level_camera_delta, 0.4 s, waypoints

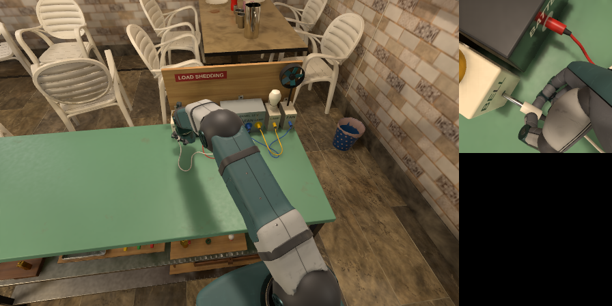R -235 729 719, -73 63 26, 68 71 19, 2, tips 19 34 106, 19 57 108, 7 45 63. Base. Head -15 49. Camera 769, 0 75 66, 100 0 0

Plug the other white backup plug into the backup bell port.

R499500510500500500498t500506497i501494497m500500500 B500500500
